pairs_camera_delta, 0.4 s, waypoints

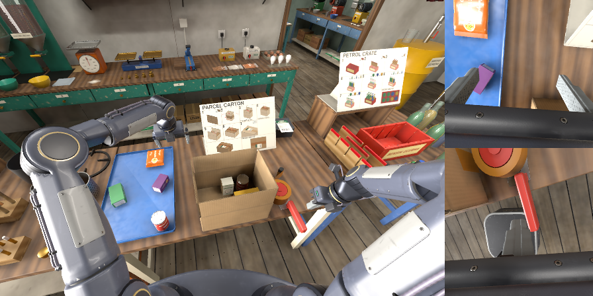R 326 213 663, -26 55 79, 96 18 19, 0. L -213 -22 796, -4 50 86, 98 -17 15, 110. Base. Head 0 45. Camera 1593, 0 -71 -71

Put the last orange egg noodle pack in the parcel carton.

R: position x=+0 y=+0 z=+0 rotation rx=+0.0 ry=+0.0 rz=+0.0 | L: position x=-113 y=+20 z=+102 rotation rx=+1.6 ry=-0.6 rz=+0.0 | base forward=+0 left=+0 turn_left=+0.0
